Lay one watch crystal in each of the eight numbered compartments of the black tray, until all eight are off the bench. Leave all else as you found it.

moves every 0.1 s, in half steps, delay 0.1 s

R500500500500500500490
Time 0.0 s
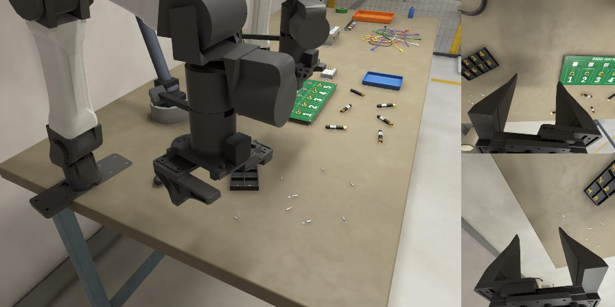C535 R487586347498600502561500580075 L522586426499600501561499579075

R505500504500494500500 L508500509
R511502509500486500490 L521502525
R523508519500470497500 L538502548
R536514532500450497490 L556500571
R547518543500432497500 L569500586498500499500
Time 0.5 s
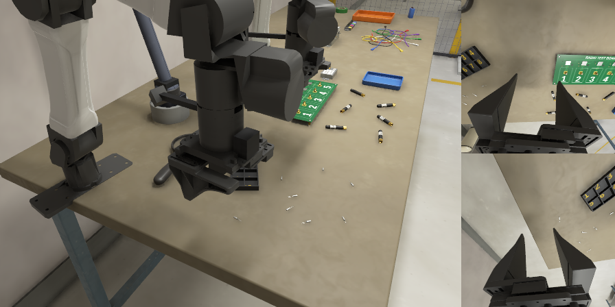C535 R490587350499600502549499587046 L527587433499600502561499579075

R554520554501418496490 L577502595
R559524558501410496500 L576502594
R564526561502404494490 L570502589500500497500
R565530563502402494500 L552502570
R564530564504402495490 L532502549
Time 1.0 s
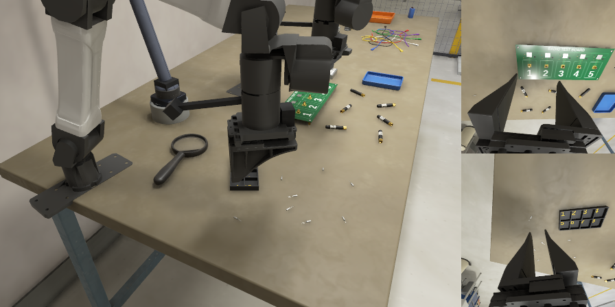C535 R504593363501600503478498597025 L545587455501600501561499579075

R564532564504402495500 L519502528
R564532564504404495500
R556532561505412497500
R550532556505420497500
R541530548504430498500
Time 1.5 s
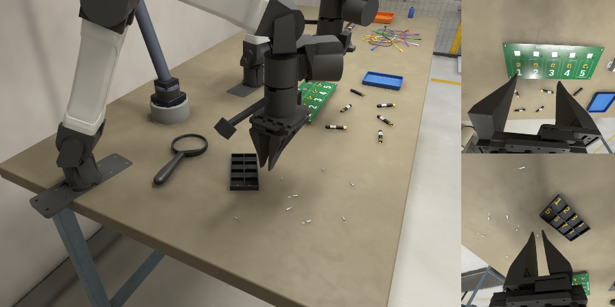C535 R517599377501600507418497557015 L548587459501600501561498579075

R532524536503446500500
R524518527503462500500
R515514517501476498500
R508510509
R503508505
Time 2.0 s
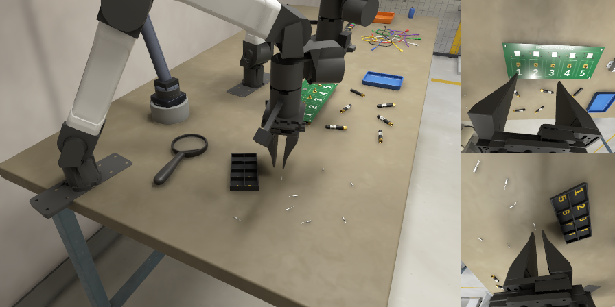C535 R524605385499600509402498518015 L548587459501600501561498579075

R500508503502498501500
hold
hold
R500506500
R504514495502498501500
R507520495503496503500
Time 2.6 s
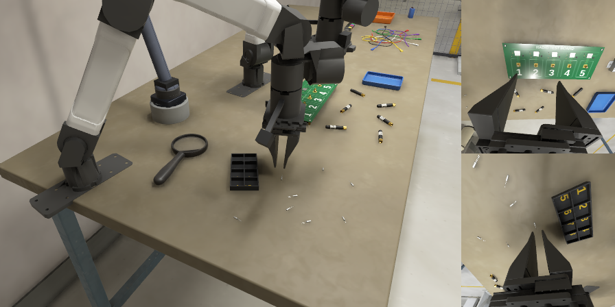C535 R525605385499600510401498517015 L548587459501600501561498579075

R507524495
R504524495
R503520497
R500518500500498500500
R499518502
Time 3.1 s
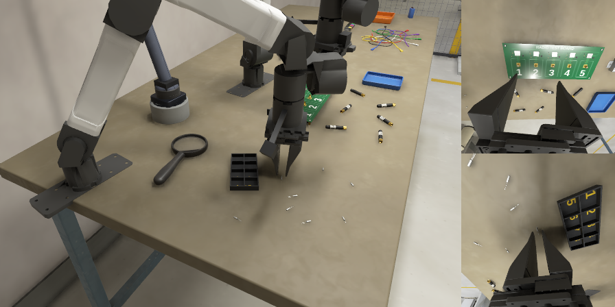C535 R526610384498599511401497515015 L548587459501600501561498579075

R497518497
R496516499
R496516502
R496518499502500501491
hold
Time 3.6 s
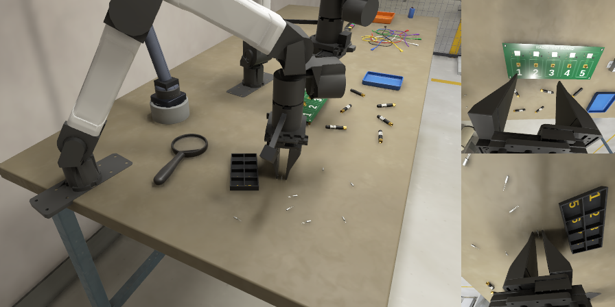C535 R526611384499599511401497514015 L548587459501600501561498579075

R497516500500500503500
R504516498500500500497
hold
hold
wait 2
R504496498
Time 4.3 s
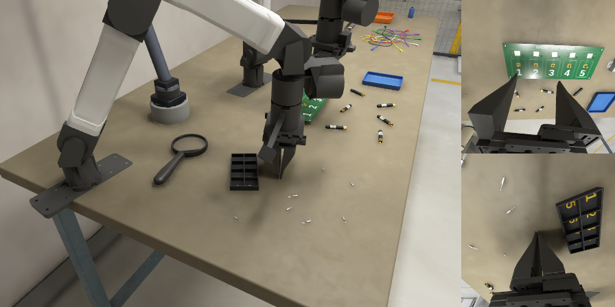C535 R525611384498599511401496515002 L548587459501600501561498579075

R503474497500498500500
R491460492497496500500
R474454487497492497500
R450460483495486496500
R433474482494480498500
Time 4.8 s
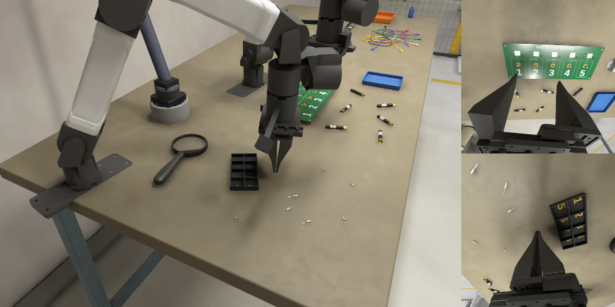C535 R521605382497600509401496511002 L548587459501600501561498579075

R421494480494480501500
R422508479494480501500
R437514483496484499500
R460514489496490499500
R481510495
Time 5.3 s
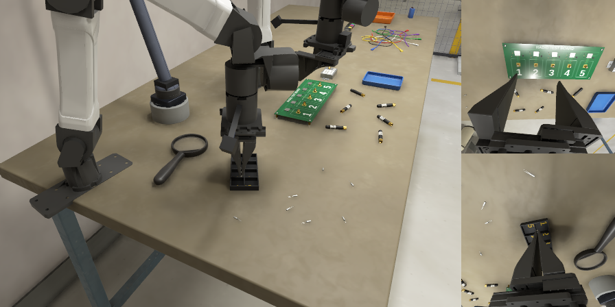C535 R505605378497600505400497496002 L548587459501600501561498579075

R493506497
R497502497500500500500
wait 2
R498506499
R498512499
R500518497500502500500
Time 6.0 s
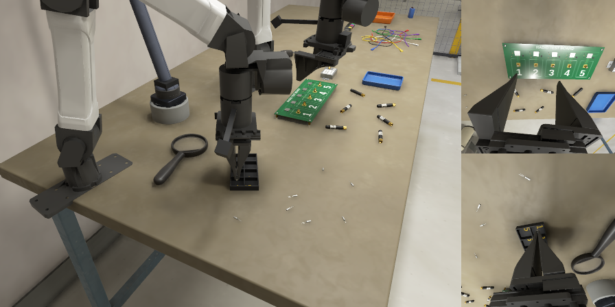C535 R503607378496600504400497495002 L548587459501600501561498579075

R501520498
R500520497
R498516499
R498512499
R498508499500500500510
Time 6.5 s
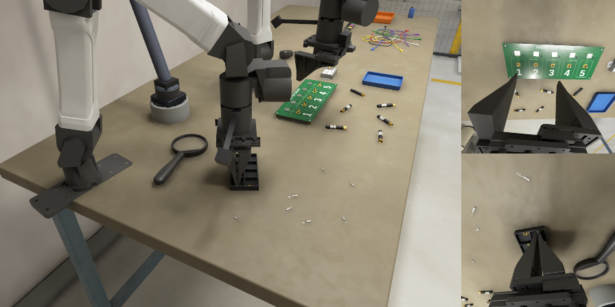C535 R503610378497600504400497495002 L548587459501600501561498579075

R498506499502500501507
hold
hold
hold
hold
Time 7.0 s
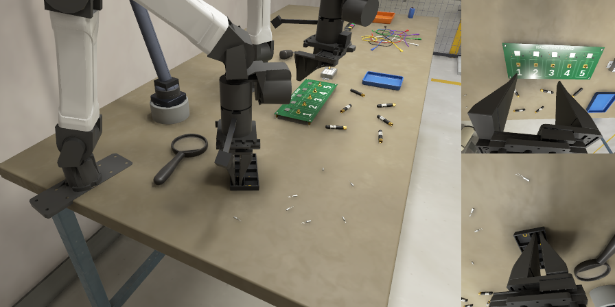C535 R503611378497600505400497496008 L548587459501600501561498579075

R500488500
R500474500499502502500
R510464498500514500500
R522462495498530499500
R540468491497552500500
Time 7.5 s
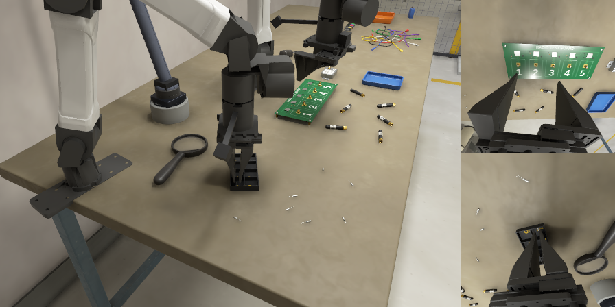C535 R504606377496600505400496502008 L548587459501600501561498579075

R552482486497574503508
R557494479499590504500
R560498479498598506500
R562502478496598505500
R563508479496596505500
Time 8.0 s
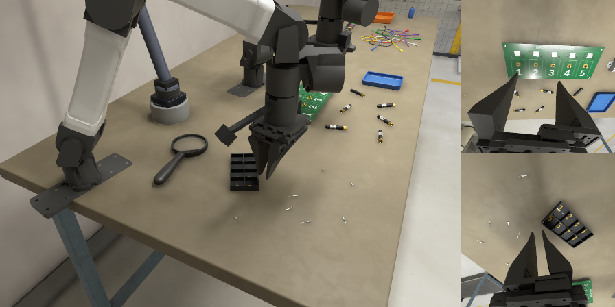C535 R516602374497600505418495558016 L548587459501600501561498579075

R553512481497586503500
R544516484499572504500
R530518488500550503500
R519520492499532502500
R508516496
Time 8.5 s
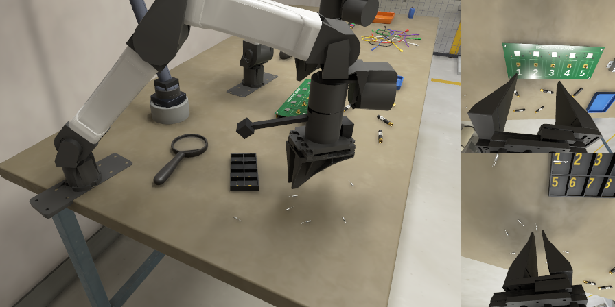C535 R529605370498600505474495596016 L548587459501600501561498579075

R504510498500506500500
hold
hold
hold
R501514498
R503524497
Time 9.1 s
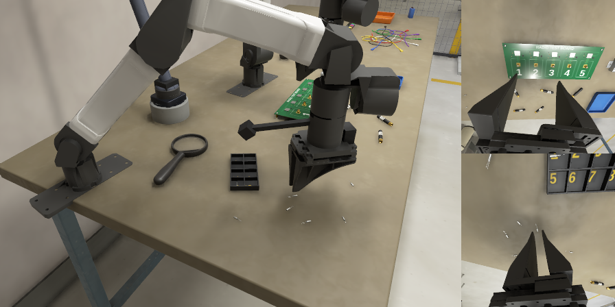C535 R529606370498600505478495597016 L548587459501600501561498579075

R501526498
R500522500
R498518499
R497518497
R497516500
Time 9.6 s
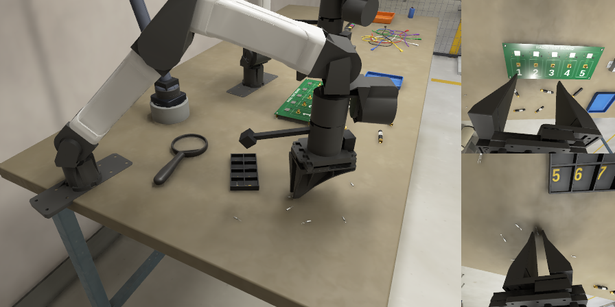C535 R530610370499600504478495598016 L548587459501600501561498579075

R497516500
R497516500502502501490
hold
hold
hold
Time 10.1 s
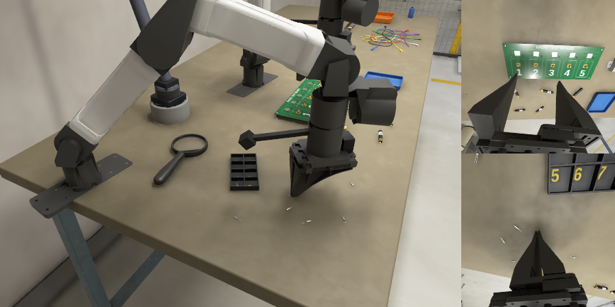C535 R530611370499600505479495598002 L548587459501600501561498579075

hold
R497516497
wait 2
R496494499
R490472500
R477458507500504497500
R462454518500508487500
R438460535500512477500
